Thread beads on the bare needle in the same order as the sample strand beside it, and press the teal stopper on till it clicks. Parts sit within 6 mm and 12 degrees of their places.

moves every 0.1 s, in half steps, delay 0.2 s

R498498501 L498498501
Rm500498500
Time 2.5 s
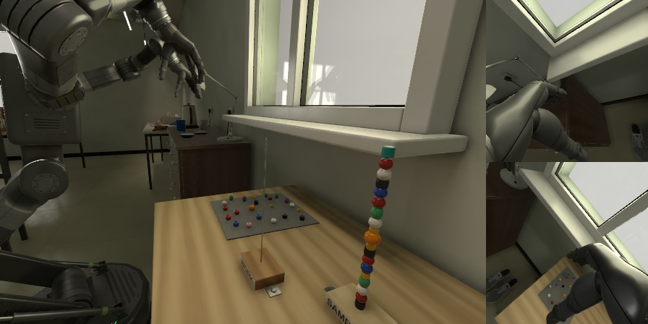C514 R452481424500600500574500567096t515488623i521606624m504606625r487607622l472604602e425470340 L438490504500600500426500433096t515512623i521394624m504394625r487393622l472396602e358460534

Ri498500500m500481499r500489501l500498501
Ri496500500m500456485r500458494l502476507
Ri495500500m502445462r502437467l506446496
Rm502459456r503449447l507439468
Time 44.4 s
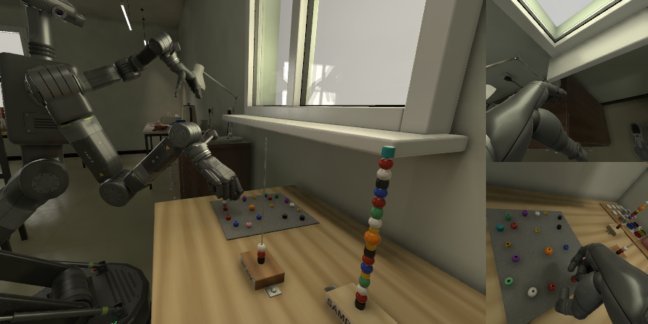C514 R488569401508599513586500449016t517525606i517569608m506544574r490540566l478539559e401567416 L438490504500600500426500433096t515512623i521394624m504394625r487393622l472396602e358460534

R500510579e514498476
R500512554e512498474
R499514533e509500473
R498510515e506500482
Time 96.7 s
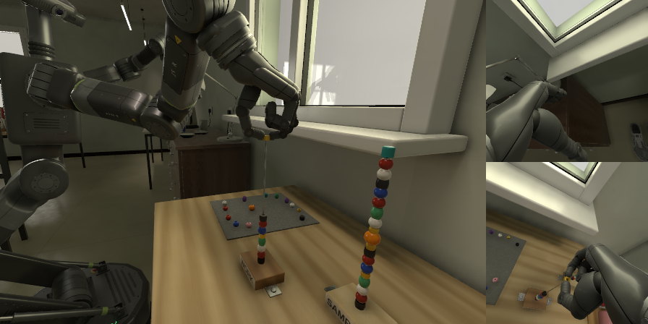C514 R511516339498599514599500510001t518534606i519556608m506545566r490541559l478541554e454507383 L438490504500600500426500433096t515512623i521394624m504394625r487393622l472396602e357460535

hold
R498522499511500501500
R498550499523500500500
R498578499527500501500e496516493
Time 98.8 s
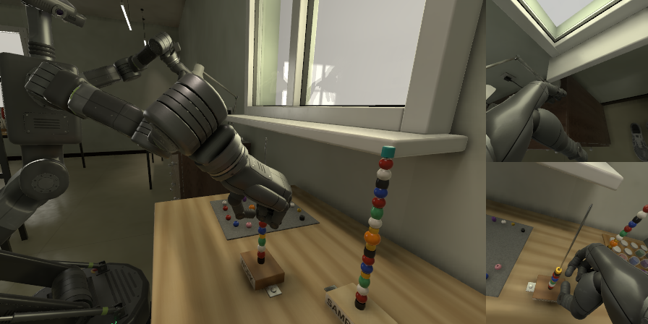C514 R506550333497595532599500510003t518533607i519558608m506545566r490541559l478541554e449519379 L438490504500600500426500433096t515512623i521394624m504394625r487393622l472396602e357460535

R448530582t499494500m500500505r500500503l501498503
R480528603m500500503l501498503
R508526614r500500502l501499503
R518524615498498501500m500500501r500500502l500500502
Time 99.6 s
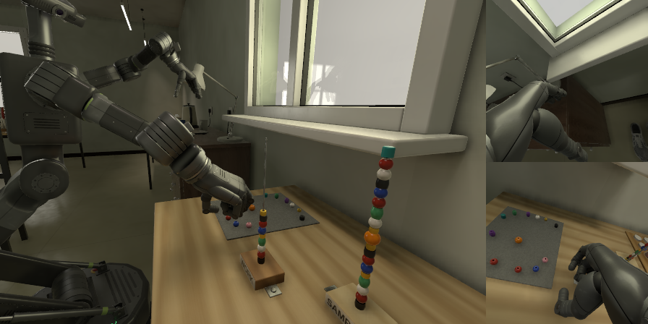C514 R493561363497595531599500511020t517522607i517571608m506544574r490541565l478539559e444533412 L438490504500600500426500433096t515512623i521394624m504394625r487393622l472396602e357460534

R531520608e470498581
R532520603
R528522596
R523524577
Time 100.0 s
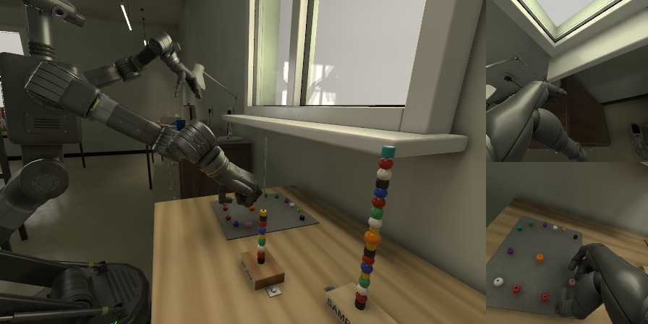C514 R499565385496595531599500511020t517522607i517571608m506544574r490540566l478539559e439533430 L438490504500600500426500433096t515512623i521394624m504394625r487393622l472396602e357460534

R514524552
R508520529
R501512512
hold
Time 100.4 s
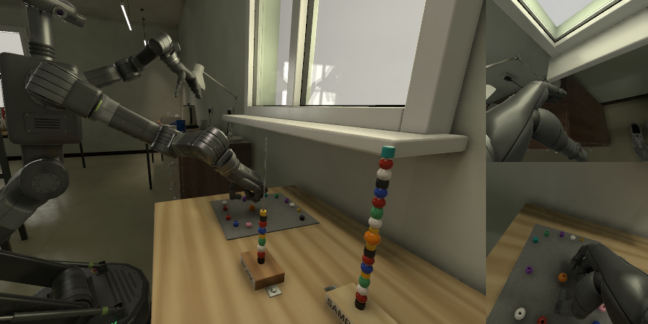C514 R505571402496595531599500511020t517522607i517571608m506544574r490540566l478539559e434533440 L438490504500600500426500433096t515512623i521394624m504394625r487393622l472396602e358460534

hold
hold
R510514497t501505499i501495500
R521532494
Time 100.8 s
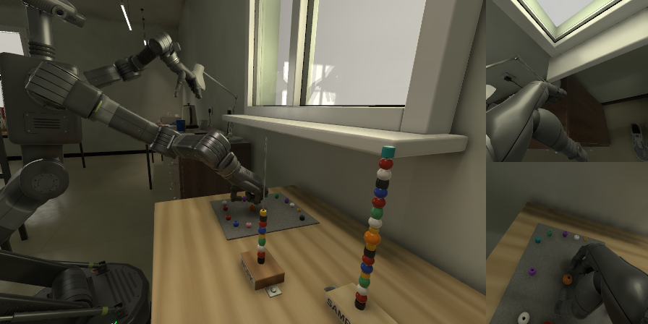C514 R505573403496595531599500511020t517522607i517571608m506544574r490540566l478539559e433534441 L438490504500600500426500433096t515512623i521394624m504394625r487393622l472396602e358460534

R517536493i501495500
R505524497t500502500i500495500
R498512501i500495500
R496504501t500502500i500495500e501498504
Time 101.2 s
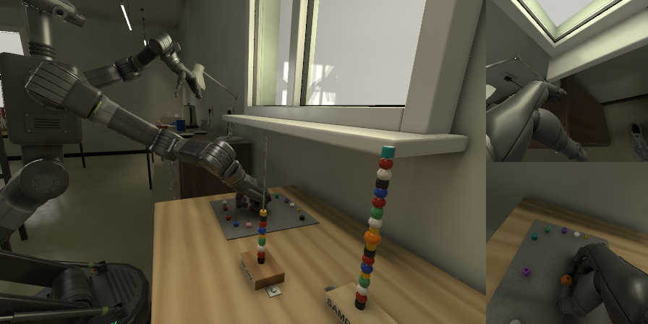C514 R508579403496595531599500511013t518527606i518566608m506544574r490540566l478539559e434535438 L438490504500600500426500433096t515512623i521394624m504394625r487393622l472396602e358460534

Rt500503500i500495500
Rt500504500i500495500
Rt500499500i500499500
Rt500502499i500498498m500500499r500500499l501500499
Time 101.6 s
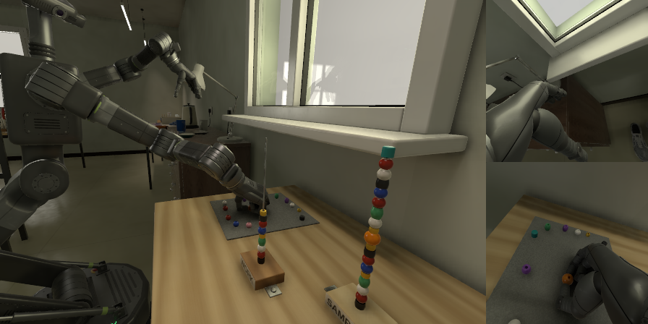C514 R508580403497595531599500511008t517529607i518560608m506544574r490540566l478539559e433535438 L438490504500600500426500433096t515512623i521394624m504394625r487393622l472396602e358460534

Rm500500497r500500497l501500497
Rt501504499i501497499
Rm500500497r500500497
R498494501t500502499m500500497r500500497l500500498
R498486501i500496498m500500497
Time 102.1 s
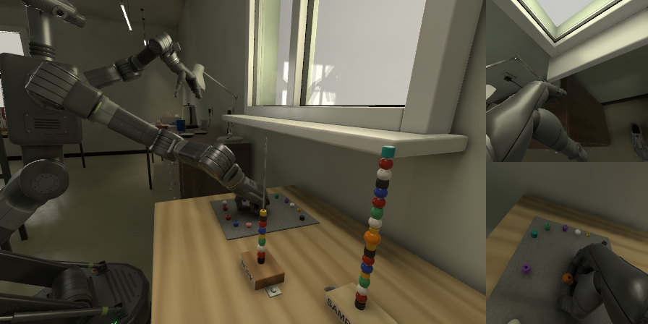C514 R508580403497595531599500511007t518530606i518560608m506544572r490540563l479539557e433535438 L438490504500600500426500433096t515512623i521394624m504394625r487393622l472396602e358460534

R499472496m500500497r500501498l500501498
R501448487
R503426474
R507414457m500500499r500501499
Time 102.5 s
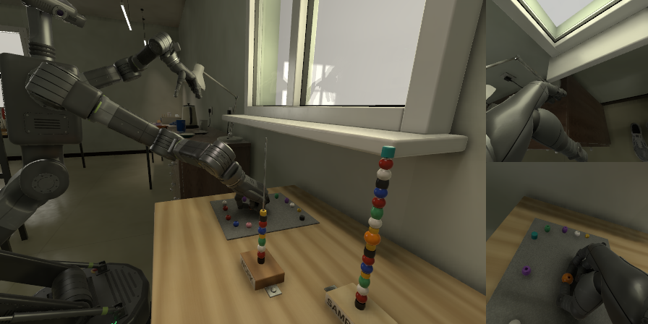C514 R508578402496595531599500511006t518531606i518560608m506544568r490540561l479540555e434535438 L438490504500600500426500433096t515512623i521394624m504394625r487393622l472396602e358460534

R511412441e544460457
R515416432e548456446
R515418426e547456438
R515422426
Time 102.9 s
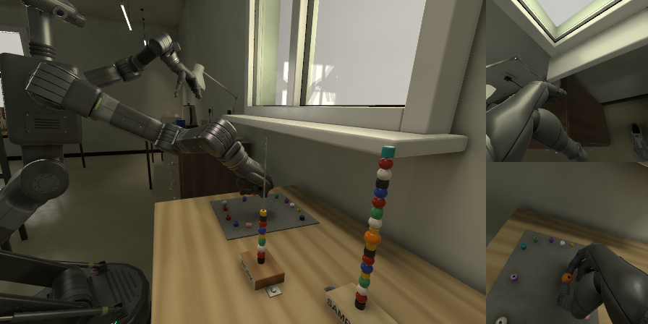C514 R510562394497595531599500511006t518531606i518560608m507544566r490541560l478541554e441529433 L438490504500600500426500433096t515512623i521394624m504394625r487393622l472396602e358460534

R515420426
R515416424
R513418424
R511420425
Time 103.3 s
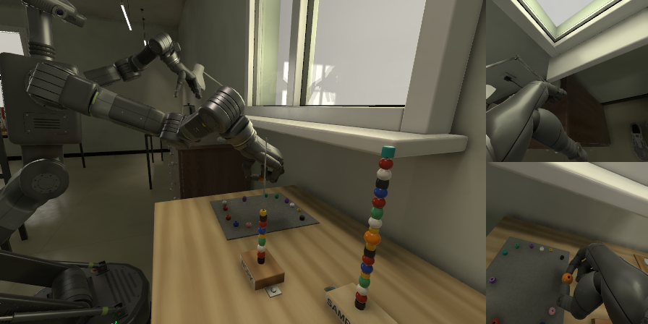C514 R514546379496595531599500511006t518531606i518560608m507544566r490541559l478540554e450520420 L438490504500600500426500433096t515512623i521394624m504394625r487393622l472396602e357460534

R506420428
R498418424
R490420424
R479422423e503442427
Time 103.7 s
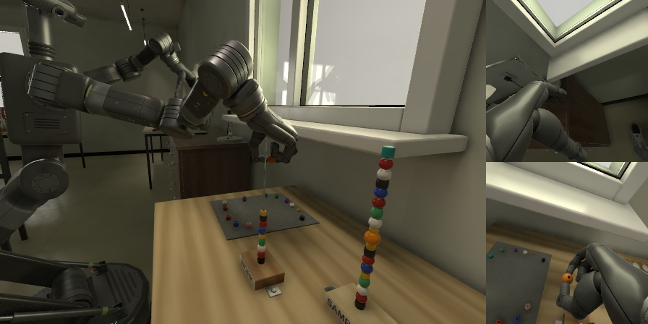C514 R517530364496595531599501511006t518531606i518560608m507544566r490541559l478540554e455509404 L438490504500600500426500433096t515512623i521394624m504394625r487393622l472396602e357460535

R472428427
R470446435
R474468449
R483490469
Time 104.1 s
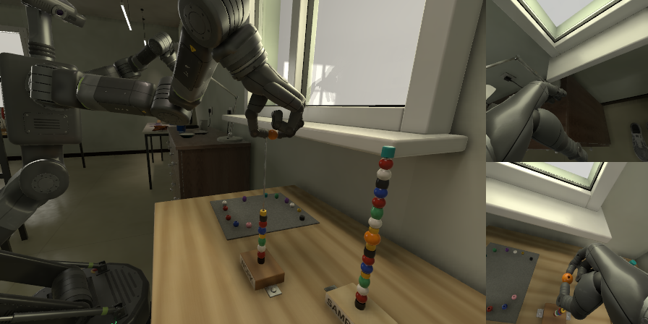C514 R514515348496595531599500511006t518531606i518560608m507544566r490541559l478540554e456498389 L438490504500600500426500433096t515512623i521394624m504394625r487393622l472396602e357460535

R492506486
hold
hold
R496498501
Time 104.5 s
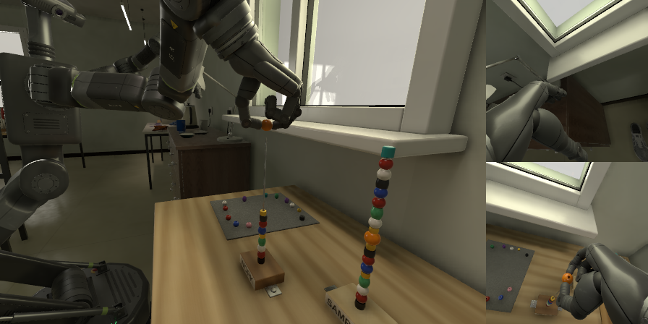C514 R510512340497595531599500511006t518531606i518560608m507544566r490541559l478540554e455495382 L438490504500600500426500433096t515512623i521394624m504394625r487393622l472396602e357460535

hold
hold
R498500499
R495504497
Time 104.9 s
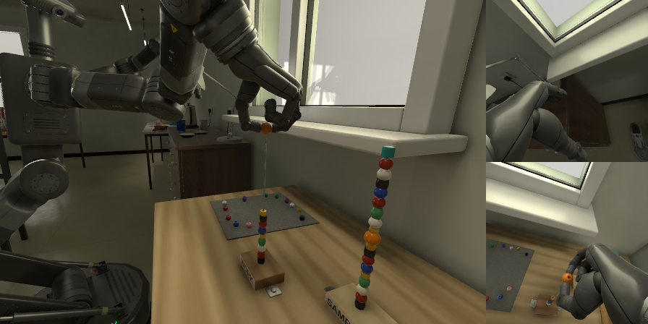C514 R510513340497595531599500511006t518531606i518560608m507544566r490541559l478540554e455496382 L438490504500600500426500433096t515512623i521394624m504394625r487393622l472396602e357460535

R495506497
R496508499
R498508501
R496506501
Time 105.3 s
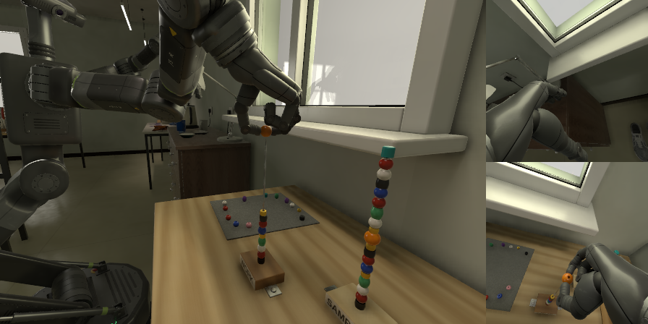C514 R510514339497595531599500511006t518531606i518560608m507544566r490541559l478540554e455496382 L438490504500600500426500433096t515512623i521394624m504394625r487393622l472396602e357460535

R496502501
hold
hold
R498520499
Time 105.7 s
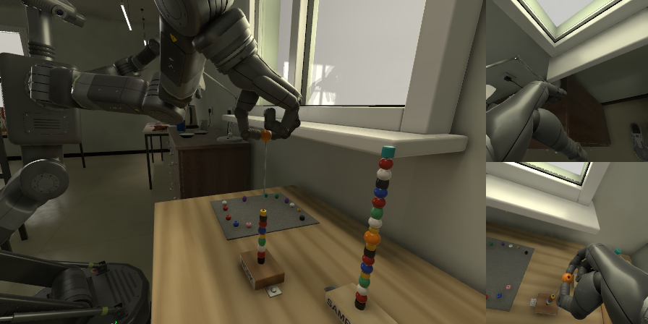C514 R510516339497595531599500511006t518531606i518560608m507544566r490541559l478540554e455497382 L438490504500600500426500433096t515512623i521394624m504394625r487393622l472396602e357460535

R498546501
R498572501502500499500
R498584501
R498594501502500499500
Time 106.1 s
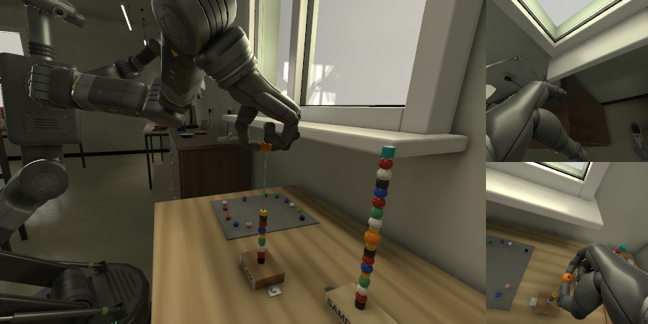C514 R510522340497595531599500511006t518531606i518560608m507544566r490541559l478540554e455500383 L438490504500600500426500433096t515512623i521394624m504394625r487393622l472396602e357460535

R498592501
R498574499e494528502
R498552501
R498526501
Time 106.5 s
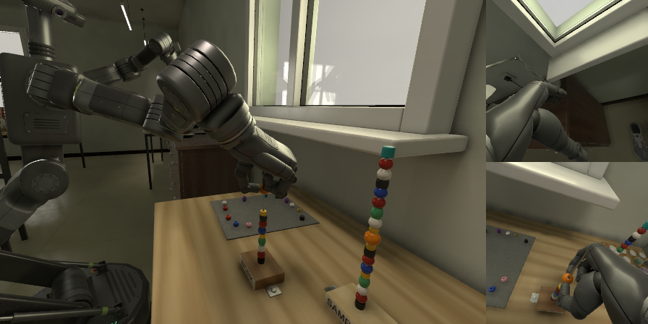C514 R510542339497594533599500511006t518531606i518560608m507544566r490541559l478540554e453509385 L438490504500600500426500433096t515512623i521394624m504394625r487393622l472396602e357460535

R496508501
hold
hold
R498496499t499501499i501497499
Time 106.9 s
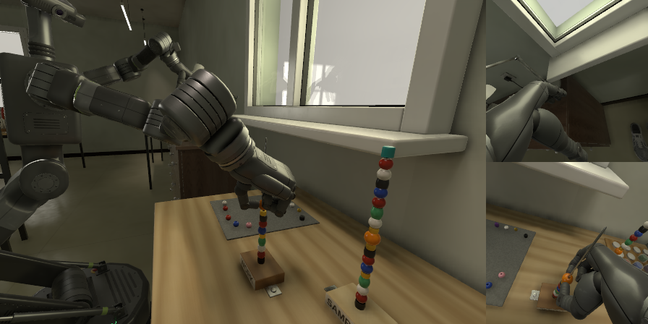C514 R510547339497595532599500511006t518531606i518560608m507544566r490541559l478540554e453512385 L438490504500600500426500433096t515512623i521394624m504394625r487393622l472396602e357460535

R497494495i500499500
R490494478t500499500i500501500
R477494461t500498500
R444502459t500497500i500502499
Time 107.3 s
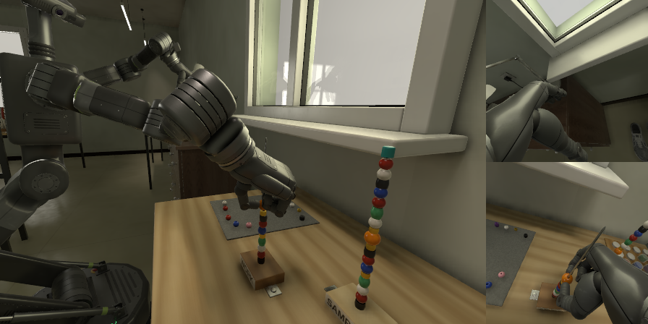C514 R510547339497595532599500511006t518531606i518561608m507544566r490541559l478540554e453512385 L438490504500600500426500433096t515512623i521394624m504394625r487393622l472396602e357460535

R413512478t500496500i499505500m500500502r500500501l500500501
R404522513i499506500m500500505r500499503l500500502
R415524548m500500506r500499505
R445528579m500500505r500499505l500500502e500536585
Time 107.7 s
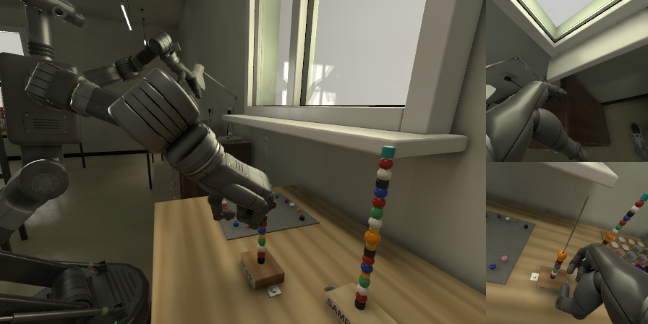C514 R498549332497595532599499510012t518527606i517565608m507544567r490541560l478540554e451514382 L438490504500600500426500433096t515512623i521394624m504394625r487393622l472396602e357460535

R479526599r500500502e499526598
R508524608m500500502r500500502l500500502e496518600
R527522607e491512598
R540520603498500501500e489506590
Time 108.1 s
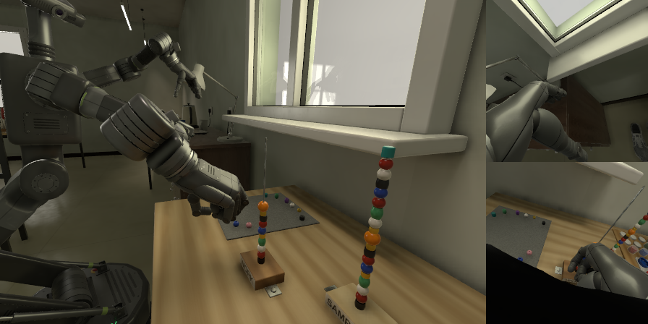C514 R489555349497595532599499510015t518526606i517568608m507543573r490540565l478540557e451521398 L438490504500600500426500433096t515512623i521394624m504394625r487393622l472396602e357460535

R549518599l501499502e486500580
R559518590e487496566
R568518583l500499501e489494551
R575516577e493492537
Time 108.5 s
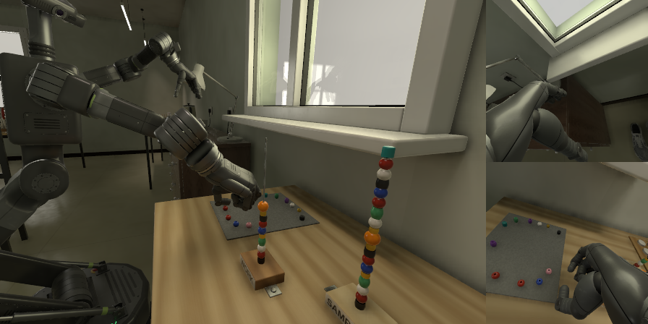C514 R498559369497595531599500510015t518526606i517568608m507543574r490540566l479540559e449523417 L438490504500600500426500433096t515512623i521394624m504394625r487393622l472396602e358460534

R579516572e497490526
R585516568l501500500e501488512
R588516565e504488501
R589516563e509488487
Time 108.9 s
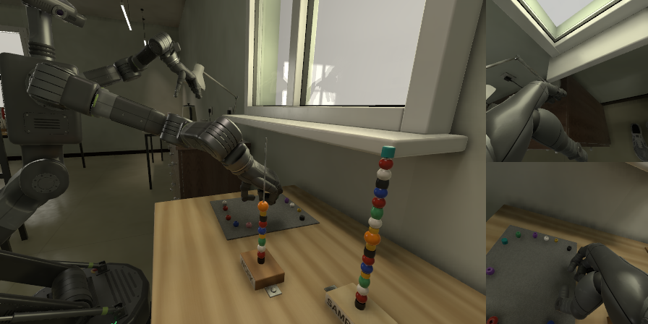C514 R514564385496595531599500510015t518526606i517568608m507543574r490540566l478539559e447521425 L438490504500600500426500433096t515512623i521394624m504394625r487393622l472396602e358460534

R588518559498500499500e512490476
R576518550e513490470
R563520541
R543518528
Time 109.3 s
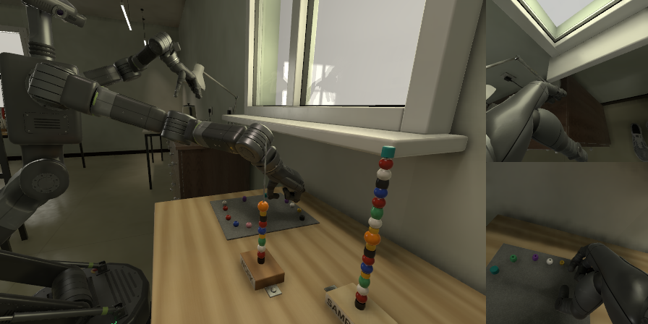C514 R533568398496595531599501511015t518526606i517568608m507543574r490540566l479539559e449519424 L438490504500600500426500433096t515512623i521394624m504394625r487393622l472396602e357460534

R525518516
R510510506
hold
hold
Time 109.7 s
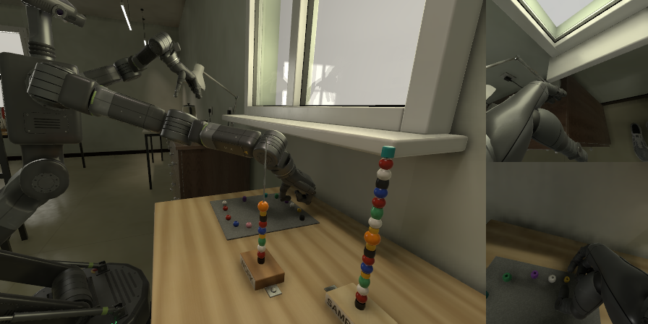C514 R541572403496595530599501511015t518526606i517568608m507543574r490540566l479539559e451518418 L438490504500600500426500433096t515512623i521394624m504394625r487393622l472396602e357460534

hold
hold
hold
R511516495t500505500i501495500
R521534492
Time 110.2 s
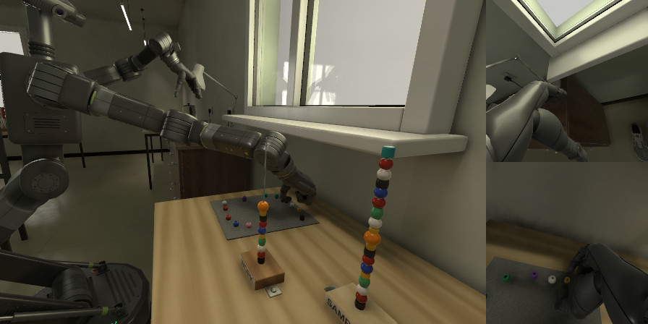C514 R542573403497595530599500511015t518526606i517568608m507543574r490540566l479539559e451518418 L438490504500600500426500433096t515512623i521394624m504394625r487393622l472396602e357460535

R514536492i501495500
R503522497i500495500
R498510501t500501500i500495500
R497502503t500502500i501495500
